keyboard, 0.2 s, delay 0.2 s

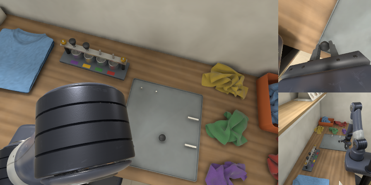R -8 754 36, 0 100 1, 86 0 50, 30. Base. Camera 812, 10 92 38, 99 -11 0

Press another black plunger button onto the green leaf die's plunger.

> a13 r43 w53 x10
